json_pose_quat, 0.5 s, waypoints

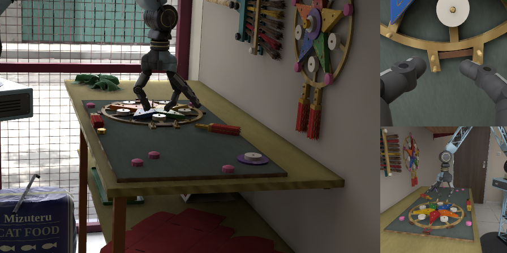R 628 -97 82, 1 0 -100, 78 -62 1, 42, tips 0 -34 176, 30 124 157, 0 31 178, -30 124 158. Base. Camera -670 -1577 517, 68 69 -25, 72 -69 5
{"arm": {"position": [0.628, -0.097, 0.082], "rotation": [0.002, 0.901, 0.434, 0.006], "gripper": 0.042, "thumb": [0.000, -0.034, 0.176], "index": [0.030, 0.124, 0.157], "middle": [0.000, 0.031, 0.178], "ring": [-0.030, 0.124, 0.158]}, "base": [0.000, 0.000, 0.000]}

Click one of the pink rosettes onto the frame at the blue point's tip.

{"arm": {"position": [0.534, -0.183, 0.083], "rotation": [0.002, 0.913, 0.409, 0.001], "gripper": 0.043, "middle": [0.000, 0.032, 0.178], "ring": [-0.030, 0.125, 0.157]}}
